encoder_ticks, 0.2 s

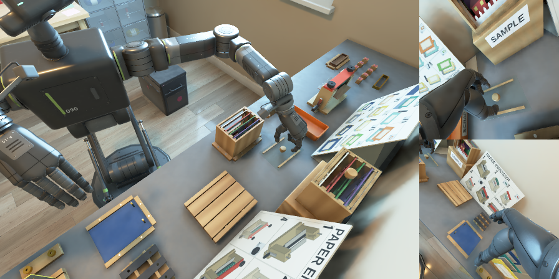R joints 128 34 -81 109 -87 80 -131, 450 -34 272, 0 0 -100, 85 52 0, 96, tips 15 -12 123, 21 106 124, 4 106 125, -13 107 122, -28 104 102. L joints 110 88 -100 89 74 -57 28, 497 588 52, -1 0 -100, -93 -37 1, 30, tips 15 -15 124, 15 -78 125, 6 -44 74, -10 -40 66, -21 -39 60. Torso joints 176. Base. Camera 761 134 675, -52 28 -80, 46 89 1
3508,2431,1126,3292,1061,2954,562,96,15,-12,123,21,106,124,4,106,125,-13,107,122,-28,104,102,3297,3046,915,3063,2891,1399,2364,30,15,-15,124,15,-78,125,6,-44,74,-10,-40,66,-21,-39,60,176,0,0,2048

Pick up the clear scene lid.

3508,2430,1125,3292,1061,2954,562,96,15,-12,123,21,106,124,4,106,125,-13,107,122,-28,104,102,3287,3047,910,3063,2887,1415,2370,30,15,-16,124,15,-78,125,6,-44,74,-10,-40,66,-21,-39,60,176,0,0,2048
